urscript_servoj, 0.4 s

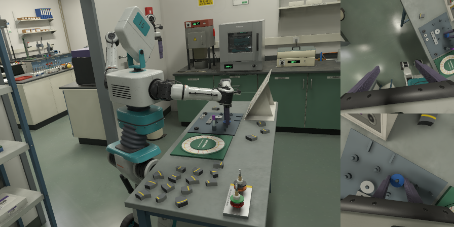R joints 73 45 -76 82 -102 90 84, 531 -288 843, 0 0 -100, -75 -67 0, 49. L joints 157 24 -137 67 -35 107 -155, 437 243 1277, 0 0 -100, 0 -100 0, 128. Torso joints 346. Base. Camera -919 -1236 1519, 66 67 -32, 69 -72 -10
servoj([1.2742, 0.7847, -1.3315, 1.4291, -1.7809, 1.5631, 1.4627]) # right
rq_move(157) # right
servoj([2.7333, 0.4157, -2.3929, 1.1623, -0.6032, 1.8731, -2.6965]) # left
rq_move(0) # left
set_torso([0.346])
set_base([0.000, 0.000, 0.0000])

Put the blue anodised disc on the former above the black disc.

servoj([1.3193, 0.7969, -1.3118, 1.4496, -1.7542, 1.6211, 1.4681]) # right
rq_move(173) # right
